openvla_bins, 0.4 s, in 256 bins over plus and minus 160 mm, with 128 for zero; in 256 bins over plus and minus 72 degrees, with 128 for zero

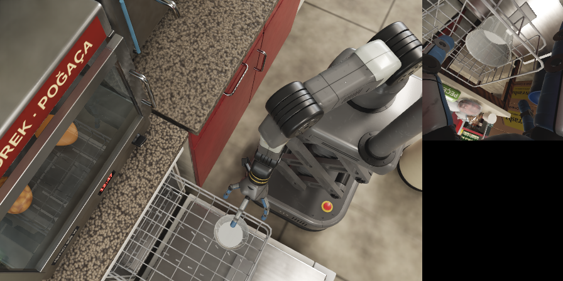R 104 201 1169, -23 73 64, 86 46 -22, 116, tips 0 -65 123, 92 0 112, 0 65 123, -96 0 109. Camera 1862, 0 -33 -95

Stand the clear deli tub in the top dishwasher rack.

128 128 127 128 128 128 235 128 128 128 129 128 127 128 128 128 128 128 128
